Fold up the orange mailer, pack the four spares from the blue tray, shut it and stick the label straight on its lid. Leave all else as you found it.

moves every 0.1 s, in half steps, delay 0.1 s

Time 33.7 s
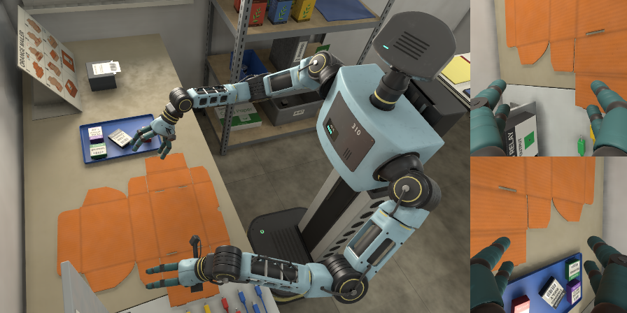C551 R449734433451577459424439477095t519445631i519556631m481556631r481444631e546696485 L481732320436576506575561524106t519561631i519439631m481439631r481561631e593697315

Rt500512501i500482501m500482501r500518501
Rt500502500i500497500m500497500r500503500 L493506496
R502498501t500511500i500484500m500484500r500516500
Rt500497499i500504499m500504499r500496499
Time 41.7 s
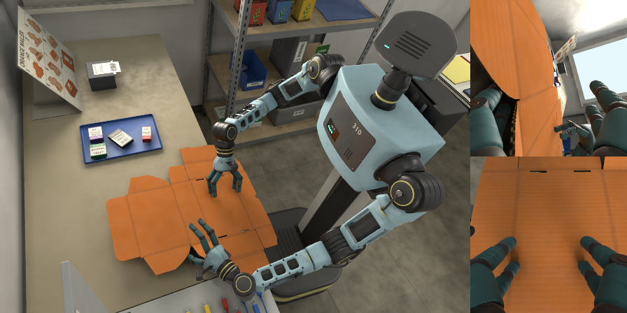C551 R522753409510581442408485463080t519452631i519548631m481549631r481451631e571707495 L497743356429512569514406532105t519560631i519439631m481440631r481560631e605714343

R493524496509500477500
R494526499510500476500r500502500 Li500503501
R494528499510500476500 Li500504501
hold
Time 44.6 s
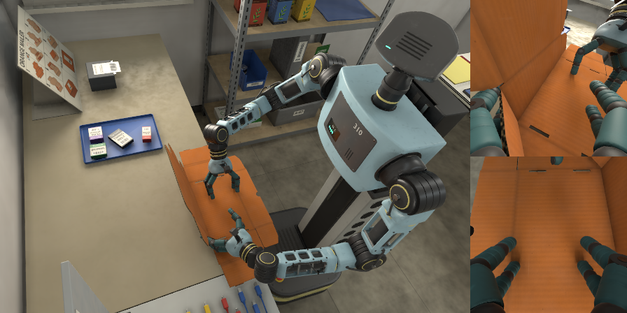C551 R521754409521582447407500463080t519452631i519548631m481548631r481452631e565707490 L519746368441541570571485569108t519560631i519436630m481440631r481560631e626718341

Rm500508500 L508512518461516523500i500515504
L505508519461518523500i500516504
L503514518466516519500
Rr500499500 L501522519i500517505
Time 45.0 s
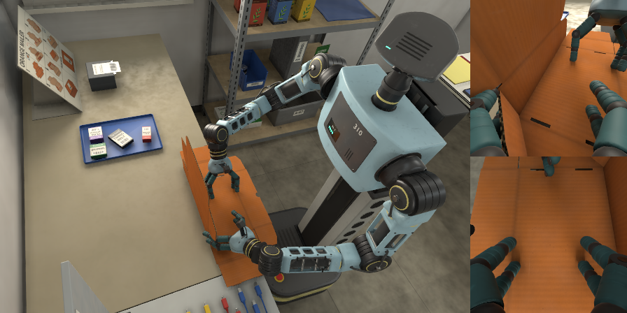C551 R521754409520583448407500464080t519452631i519548631m481549631r481453631e565707490 L521748369440547565575506566108t519560631i519436629m481440631r481560631e629718340

L497534517i500518505
L497540517492508502500i500519505
R506506501501496491500m500505501r500497500 L497536517i500521506m500503501
R510472503500496496500 L500532516i500523506
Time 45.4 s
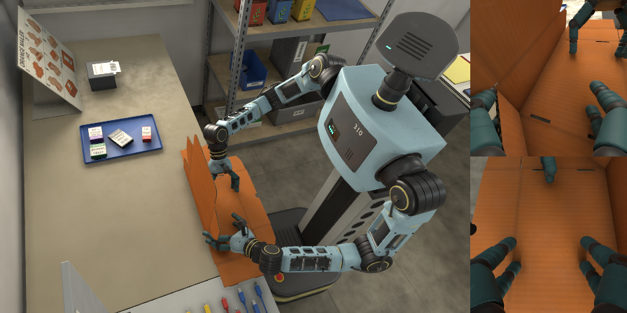C551 R521754409520583448407500464080t519452631i519548631m481551631r481454631e565707490 L520751369439548563576514563110t519560631i519434629m481441631r481560631e629718340

R517450510500498504500m500503501 Li500524506
R526444520499500522500m500498500r500499500 Li500523505m500501501
R540456530498502536500m500494500 Lr500497501
R549468535497502545500 L506522510495502501500m500499500
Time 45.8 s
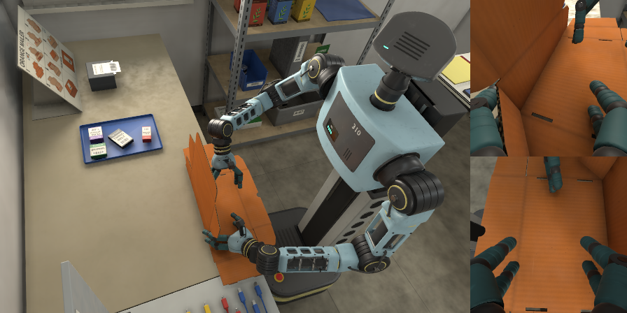C551 R524748411515584448407495464080t519452631i519548631m481554632r481451631e567706493 L520752370441548565578512562104t519560631i519440631m481443632r481563630e628718340

R551474536498502547500 Lm500498500r500496502
R552476535498504547500m500498500r500501500 Lm500498499r500495502
R552478535497504549500 Lm500498499
R553480533497502549500 Lm500498499r500494502
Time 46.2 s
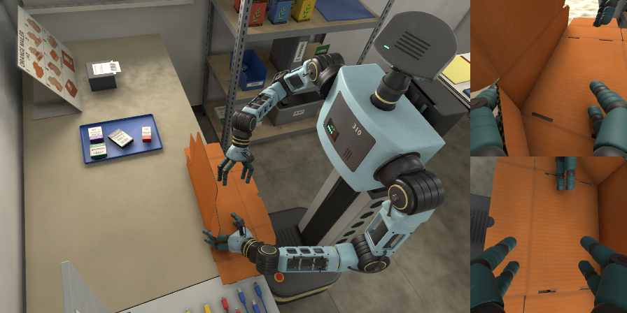C551 R531744416491585447411470466080t519452631i519548631m481550631r481451631e578702506 L520752370442549565578511562103t519560631i519440631m481441632r481563630e628718340

R555484532497502549500
R560490533492502549500 Lr500493503
R562496532488502549500e621440543
R568504530483500548500e639438528 Lm500499500r500492503
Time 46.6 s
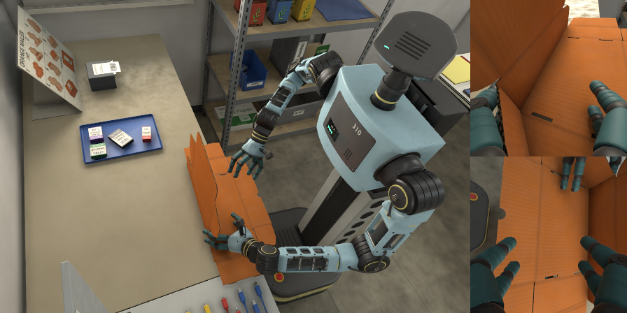C551 R539741422467577446422445469081t519451631i519548631m481549631r481452631e592694517 L520752370442549565578511562103t519560631i519440631m481440631r481563630e628718340

R561508526486500540500 Li500518504
Li500518503r500492502
R520504509 Lr500491502
hold
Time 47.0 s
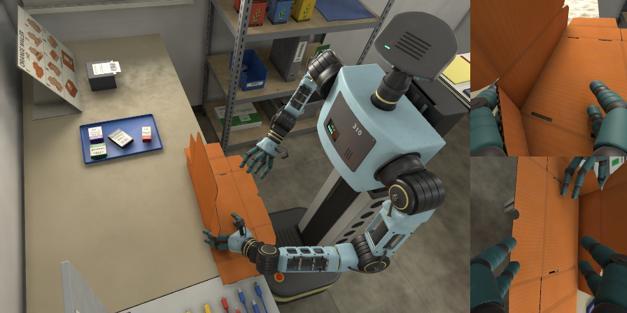C551 R548742425453565440435429473081t519451631i519548631m481549631r481452631e611685520 L520752370442549565578511562104t519560631i519440631m481439631r481562631e628718340

hold
R499502502 L503520506r500490503
R502504501499500502500
R514514504494504510500 Lr500489503
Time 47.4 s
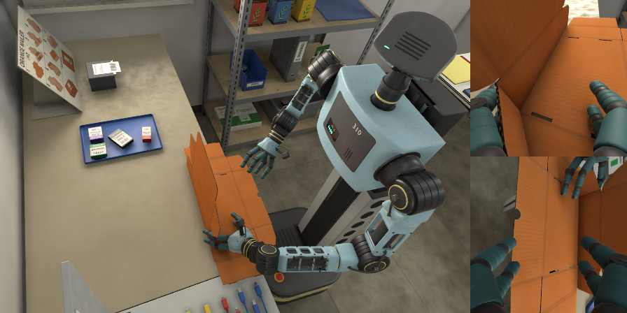C551 R548742426452565440436428474081t519451631i519548631m481549631r481452631e613684520 L520752370442549565578511562104t519560631i519440631m481439631r481562630e628718340

R531526506491510520500 Lm500501499
R539540509488512528500 Lr500488503
R539550509490512533500
R529558505489508535500 Li500517503r500488503
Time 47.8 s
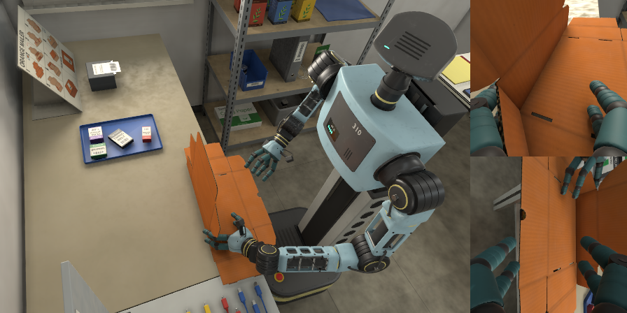C551 R552746426443556440443420480081t519451631i519548631m481549631r481452631e625684515 L520752370442549565578511562104t519560631i519440631m481440631r481562630e628718340

R512560500490504533500 Lr500487503
R468546488491500527500 Lm500500501
R425520475494500518500
R417476475500500500500 Lr500487504
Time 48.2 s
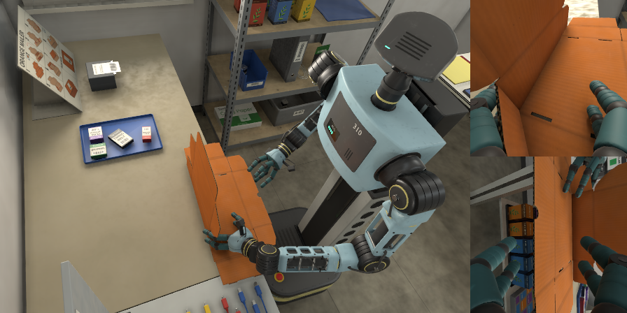C551 R552754426432541439458410486081t519451631i519548631m481549631r481452631e638687501 L520752370442549565578511562104t519560631i519440631m481440631r481562630e628718340

R435440481506500482500 Lr500486504
R454430487510500467500
R461440487512500460500
R460456486514500457500i500499500r500503500
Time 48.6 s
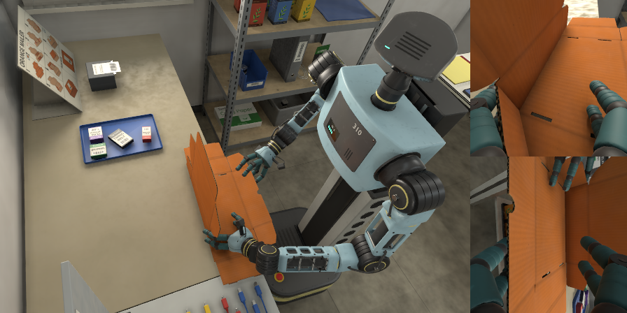C551 R541746423438551441448417483083t519449631i519548631m481549631r481449631e622693510 L520752370442549565578511561104t519560631i519439631m481440631r481561631e628718340

R460468486515500455500t500506501i500493500m500494500r500509501e363518540 Li500518504r500485503
R458476485516500454500t500510501i500488500m500488500r500515501e362522522
R455480485516498454500t500511501i500488500m500488500r500516501
R454484484516498454500i500492500m500492500
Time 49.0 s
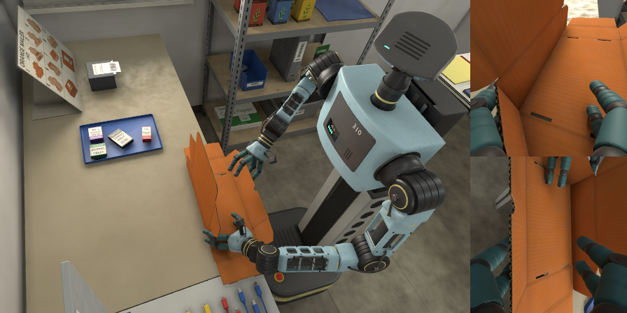C551 R536742421451568445430432478073t519452631i519541631m481542632r481452631e606695514 L520752370442549565578510561105t519560631i519439631m481440631r481561631e628718340

R450488482515498455500t500504500i500499500m500499500r500509500 Li500519504r500485503
R447494483515500455500t500500499i500504500m500504500r500506500
R442498480515500455500t500498500i500506500m500506500r500504500 Lr500484503
R436506479515498455500t500498500i500506500m500506500r500504500 Li500520504
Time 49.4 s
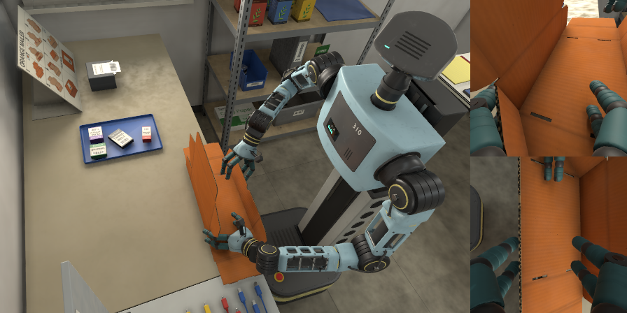C551 R529742418470582451416453473067t518455631i519538631m481540632r481452631e587700511 L520752370442549565578510562105t519560631i519439631m481440631r481561631e628718340

R437512477514498457500t500498500i500505500m500505500r500505501
R452510483509498468500r500506501
R476500490i500503500m500503500r500507501
R509470508r500508501 Li500520504r500483503
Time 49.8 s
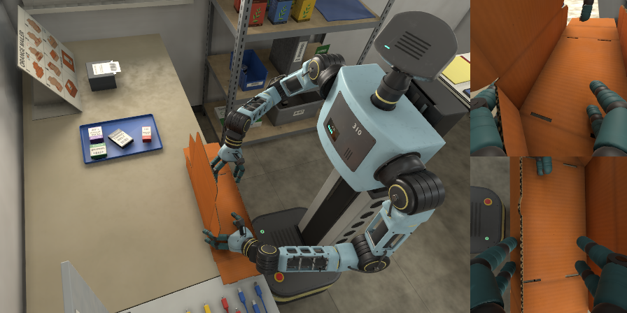C551 R520743416490590457408476470076t518452631i519544631m481545632r481446630e571705499 L520752370442549565578510562104t519560631i519439631m481440631r481561631e628718340

R536442526501500498500i500502500r500508501 Lm500499500
R538432554499500495500t500496501i500506501m500506501r500503502
R522440578497498489500t500491501i500514500m500514500r500492501 Li500520504
R487468597488496484500t500483500i500519500m500518500r500486501 Lr500482504
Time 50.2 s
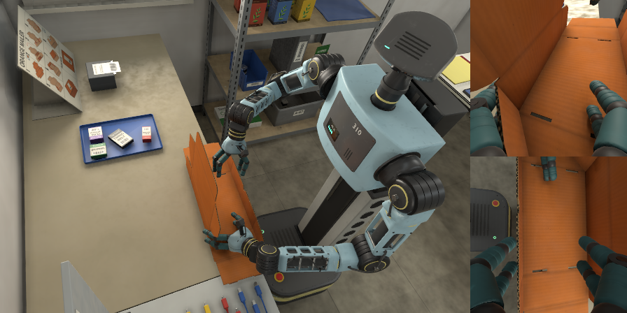C551 R525735421492590457407477470081t518450632i519548632m481549632r481448631e573702503 L520752370442549565578510562104t519560631i519439631m481439631r481561631e628718340

R458494608482494480500t500486499i500516499m500515499r500487499e526458555 Lm500501500
R439510613475494479500r500492499 Li500521504
R430518612473496479500
R427520613473496479500 Lr500481504
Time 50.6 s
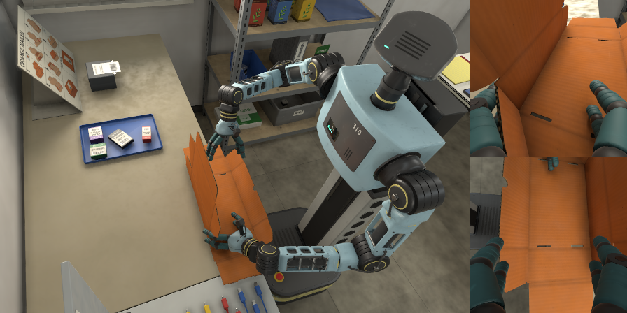C551 R519733438503585448406484469112t518435631i519565631m481566631r481435631e576695513 L520752370442549565578510562104t519560631i519439631m481440631r481561631e628718340

R431520606473496479500
R450512577480496486500
hold
R491504516 Lr500480504
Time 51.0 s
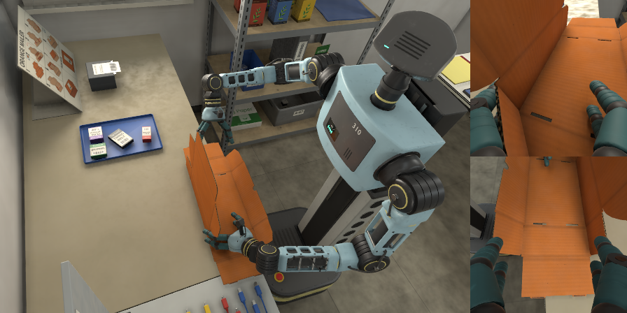C551 R509736453512576437406489469112t518434631i519566631m481566631r481434631e575694514 L520752370442549565578510562104t519560631i519439631m481440631r481561631e628718340

hold
hold
Li500521504
R502522508496500495500 Lr500479504
R506562522490498489500
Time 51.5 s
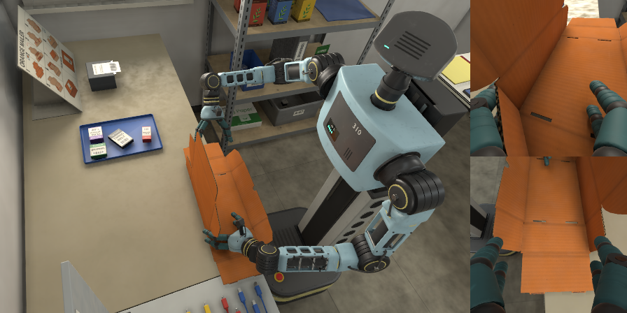C551 R509736454513576436406490469112t518434631i519566631m481566631r481434631e574693514 L520752370442549565578510562104t519560631i519439631m481440631r481561631e628718340

R521586531482498494500
R545586531481498512500
R556564507487498522500
R548538465493500519500
